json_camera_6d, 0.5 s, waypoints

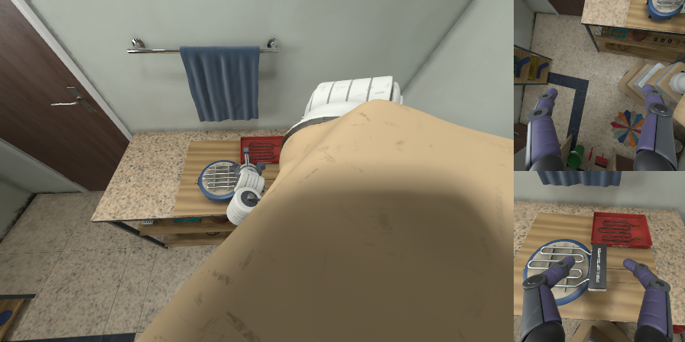R -37 -24 688, -7 -26 96, 100 -5 6, 74, tips 0 -46 146, 0 45 146. L -363 270 45, -26 22 94, 94 -15 30, 126, tips 0 75 146, 0 -74 147. Base. Head -63 55. Camera 787, 2 -57 -82
{"right": {"position": [-0.037, -0.024, 0.688], "rotation": [-0.034, -0.964, -0.264, 0.997, -0.051, 0.060], "gripper": 0.074, "thumb": [0.000, -0.046, 0.146], "index": [0.000, 0.045, 0.146]}, "left": {"position": [-0.363, 0.270, 0.045], "rotation": [-0.203, -0.964, 0.170, 0.943, -0.146, 0.300], "gripper": 0.126, "thumb": [0.000, 0.075, 0.146], "index": [0.000, -0.074, 0.147]}, "base": [0.000, 0.000, 0.000], "head": [-1.098, 0.962]}

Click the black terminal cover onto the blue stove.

{"done": true}
